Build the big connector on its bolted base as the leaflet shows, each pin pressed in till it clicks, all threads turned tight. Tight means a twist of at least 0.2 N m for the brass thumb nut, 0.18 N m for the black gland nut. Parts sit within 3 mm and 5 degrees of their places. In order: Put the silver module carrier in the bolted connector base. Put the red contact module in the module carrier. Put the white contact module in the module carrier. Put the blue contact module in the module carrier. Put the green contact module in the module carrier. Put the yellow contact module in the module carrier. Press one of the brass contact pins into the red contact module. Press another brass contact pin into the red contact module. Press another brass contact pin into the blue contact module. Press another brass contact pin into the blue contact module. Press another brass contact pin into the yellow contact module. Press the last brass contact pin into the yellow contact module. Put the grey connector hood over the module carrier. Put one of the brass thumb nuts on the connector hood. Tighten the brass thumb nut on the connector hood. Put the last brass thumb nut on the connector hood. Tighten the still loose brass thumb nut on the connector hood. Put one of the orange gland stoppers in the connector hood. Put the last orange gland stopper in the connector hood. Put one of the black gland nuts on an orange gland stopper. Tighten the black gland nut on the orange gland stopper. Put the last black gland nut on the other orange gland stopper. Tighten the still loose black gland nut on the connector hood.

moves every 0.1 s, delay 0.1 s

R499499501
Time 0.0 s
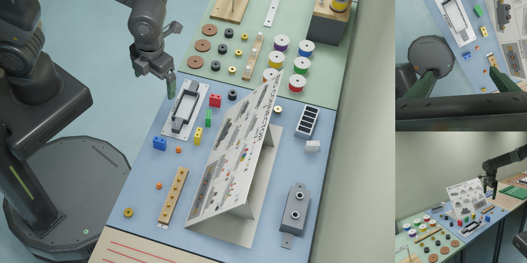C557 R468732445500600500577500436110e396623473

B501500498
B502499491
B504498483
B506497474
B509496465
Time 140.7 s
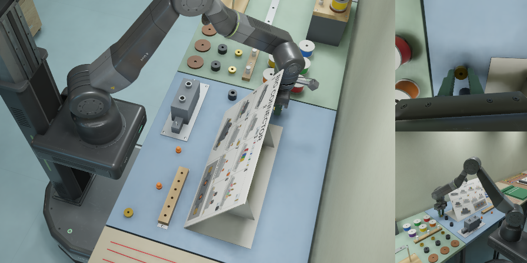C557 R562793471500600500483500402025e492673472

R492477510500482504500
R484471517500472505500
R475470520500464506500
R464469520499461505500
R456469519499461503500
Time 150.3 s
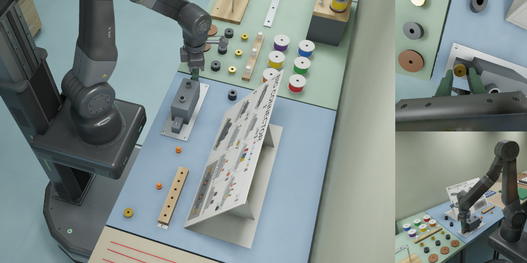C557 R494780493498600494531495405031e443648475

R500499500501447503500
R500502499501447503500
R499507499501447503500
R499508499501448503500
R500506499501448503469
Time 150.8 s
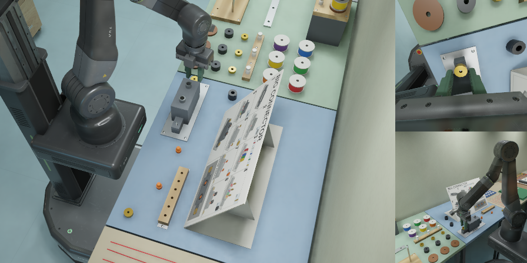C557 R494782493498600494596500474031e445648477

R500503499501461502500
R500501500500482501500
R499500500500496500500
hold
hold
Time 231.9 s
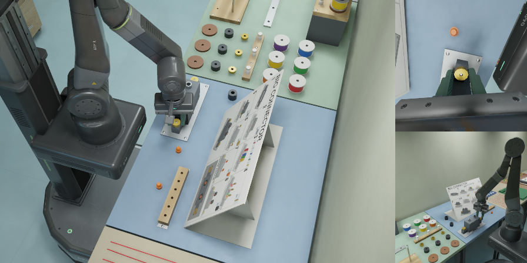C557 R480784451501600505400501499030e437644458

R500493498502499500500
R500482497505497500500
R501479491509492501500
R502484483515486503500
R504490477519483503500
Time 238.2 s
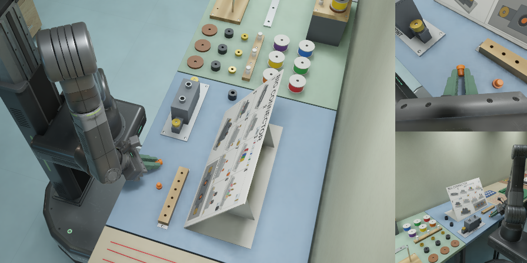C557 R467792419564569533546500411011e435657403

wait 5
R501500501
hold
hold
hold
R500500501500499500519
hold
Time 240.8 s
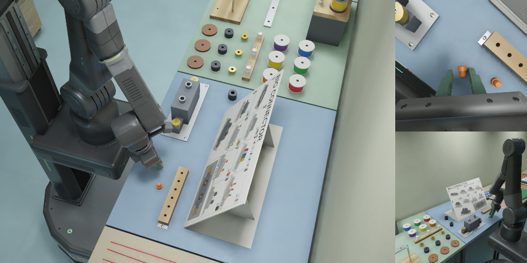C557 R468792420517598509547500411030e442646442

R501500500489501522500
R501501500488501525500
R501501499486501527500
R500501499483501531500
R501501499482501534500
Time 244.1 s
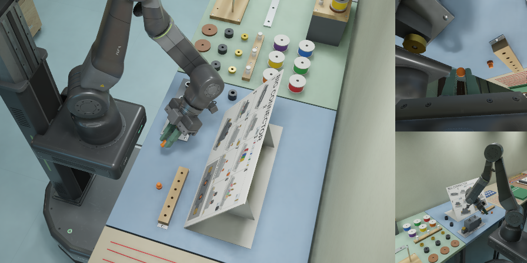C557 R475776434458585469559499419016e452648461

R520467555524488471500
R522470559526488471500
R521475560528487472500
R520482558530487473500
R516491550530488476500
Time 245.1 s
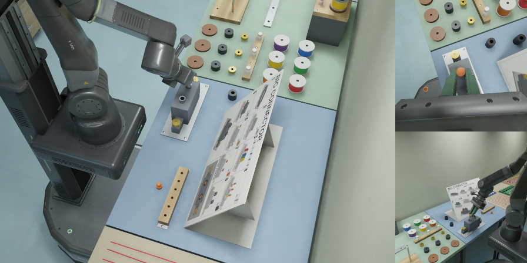C557 R489764478530584546584500446016e410643453

hold
hold
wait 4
R501501500
hold
R500500500
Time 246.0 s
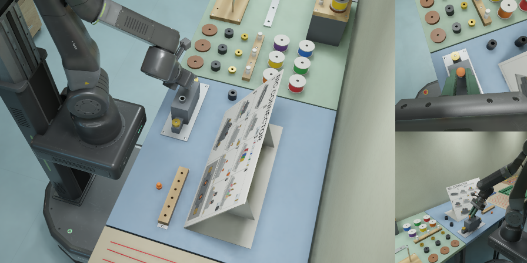C557 R489766479531582548584500446016e415643454

hold
R500500500
R500502500
R500504500
R500505500
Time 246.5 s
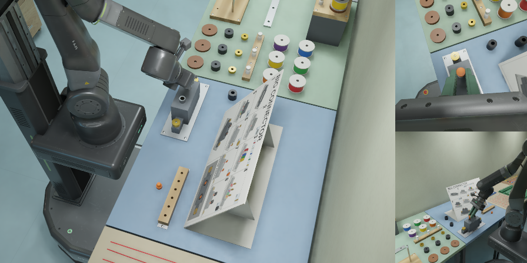C557 R489766479531582548584500446016e416643454

R500506500
R500506500
R500506500
hold
R500501499500500500510
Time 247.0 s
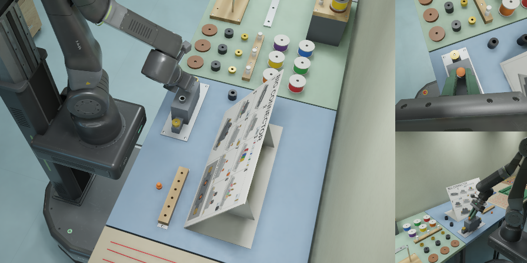C557 R489769479531582548584500446016e420643455

R500500499500500500508
hold
hold
hold
hold
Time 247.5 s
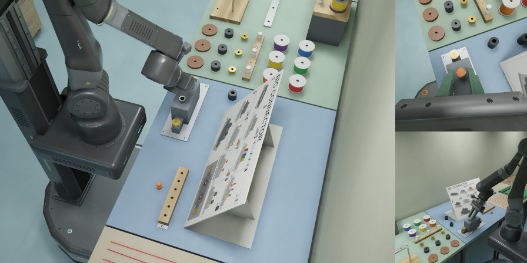C557 R489769479531582548584500446026e420643455

hold
hold
hold
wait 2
R499488499499500500500
R498478496496500502500
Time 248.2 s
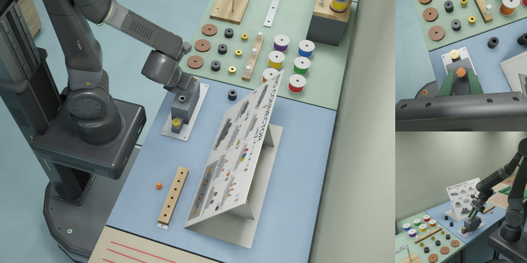C557 R489768479530583547584500446024e417643455

R493478484488499508500
R491484471479499514506
R489492456473500517500
R486501442470501519500
R483510435471501519500
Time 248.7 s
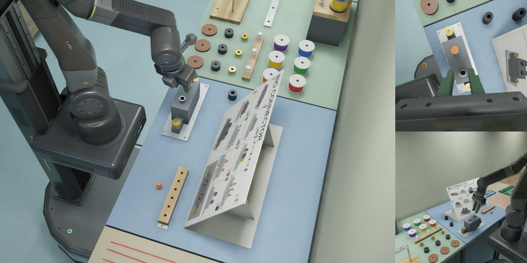C557 R484761460508599512584500446030e409643453

R483517434474500517500
R483521436477500514500
R483523437480500513500
R483524439482500512500
R484525440483499511500
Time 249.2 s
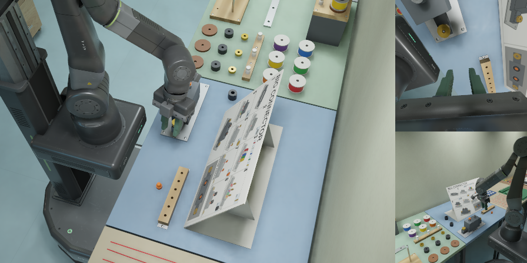C557 R476771426483595473584500446030e431643455

R485525444484499510500
R486524450486500509500
R488521461489500507500
R491517473493499505500
R494511485496499503500
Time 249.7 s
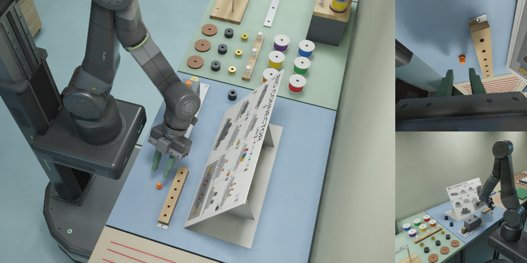C557 R470783403470583453585500447030e457650448

R496505494498500501500
hold
hold
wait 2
R500507500
R500515500
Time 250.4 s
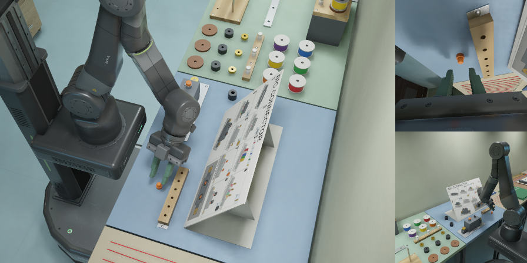C557 R469784401470582452585500447030e461652446

R500518500
R500516500
R499510500
hold
hold
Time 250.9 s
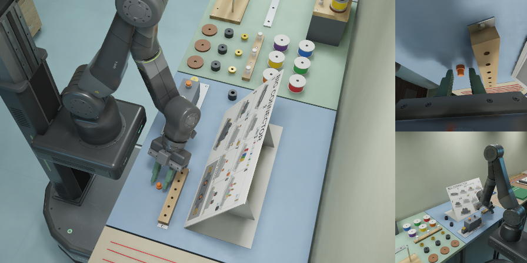C557 R470792401469582452585500447030e469656443

R500499501500500500470
hold
hold
hold
hold
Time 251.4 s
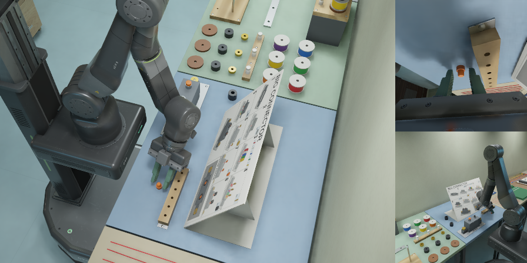C557 R470792401469582452585500447026e469656443

hold
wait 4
R499499500
hold
hold
hold
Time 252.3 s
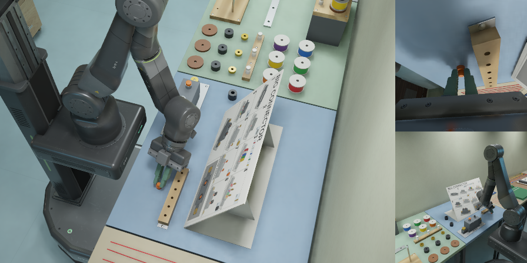C557 R469791401469582452585500447011e469656443

R499494501506500496500
R498489503512500492500
R497490504519500488500
R497494505523500486500
R497496505524500485500
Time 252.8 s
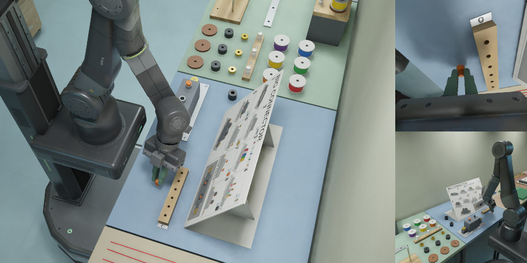C557 R468788403483595475584501447011e451648442

R496498506523500485500
R495499506523500485500
R495500507525500485500
R495501508527500483500
R496501508529499481500
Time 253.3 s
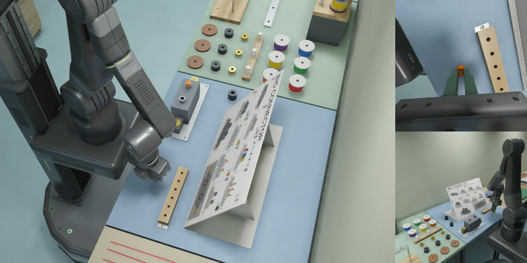C557 R466788406512597520584501446011e441647432

R497502507531499480500
R497504507530499480500
R497506505523500484500
R498506504514500490500
R499507503507500496500
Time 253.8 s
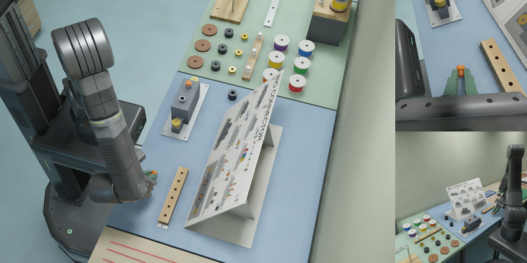C557 R464790408538571559584499446011e442659403

R500507502
hold
hold
R499500501
hold
hold
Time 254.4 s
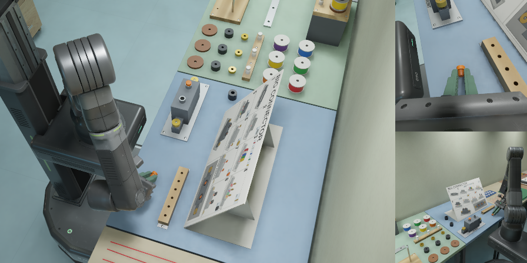C557 R464792408539570561584500446011e443661400

R500500502
hold
hold
R500500501500499500519
hold
hold
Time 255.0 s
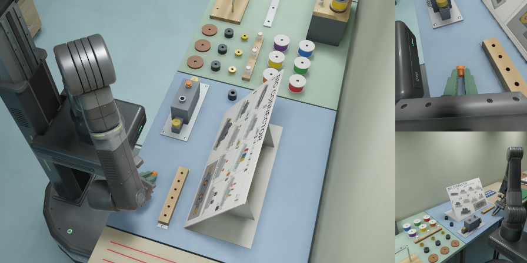C557 R464792409538570561585500447011e443661400

hold
hold
hold
R500499501492501505500
R500499501482500511500
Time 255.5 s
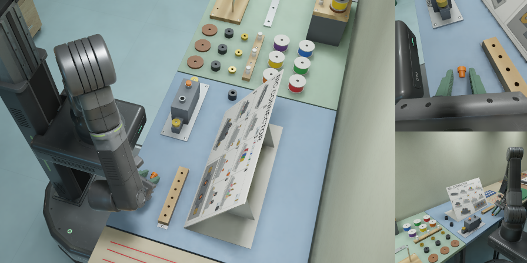C557 R464792408536573558584500446030e443659403

R500499503474500517500
R500499502470500520500
R500498501471500518500
R500499500475500515500
R500499499478500514500
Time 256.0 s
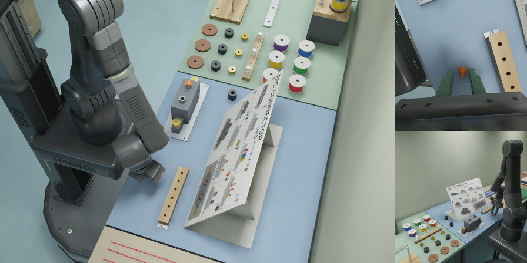C557 R464792409508599514585501447030e444648433

R501499500479500513500
R501500500480500512500
R500500501481501512500
R500501500480501513500
R501501500477500514500
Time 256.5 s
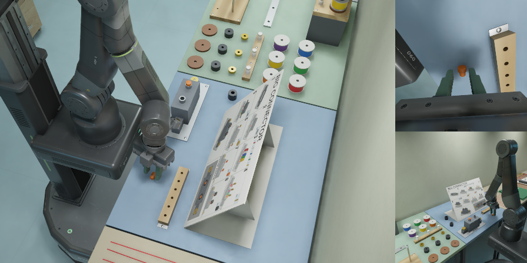C557 R464792409484596477585501447030e453649443

R501501500475500515500
R501501500472500516500
R501501500469500518500
R501501500472500517500
R501501500478500513500
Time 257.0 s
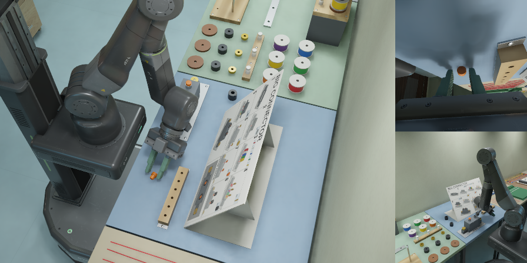C557 R465792410460564435585500447030e484665457

R500500500487500508500
hold
hold
R498500499
hold
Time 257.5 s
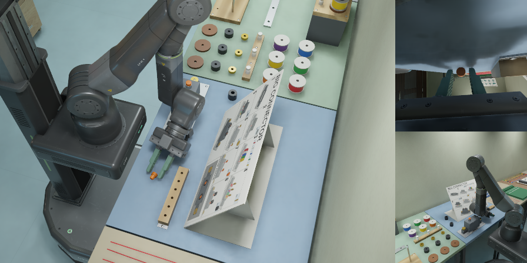C557 R465793410456553428585500448030e491671462

R498500499
R498500499500500500470
hold
R499500499
hold
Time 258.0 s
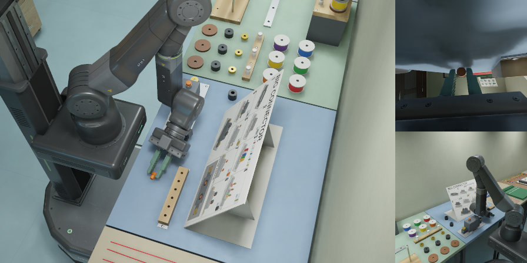C557 R465793409455553428585500448016e492671461

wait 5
R499499499
hold
hold
R500500500
R500499501
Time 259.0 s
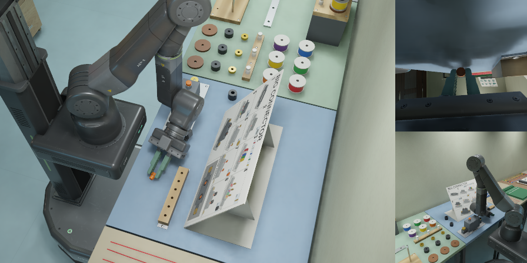C557 R465792409455553428585500447016e491671461

R501491505504500497500
R503480510510500493500
R505472518517500489500
R508470526522500486500
R511470533525500484500
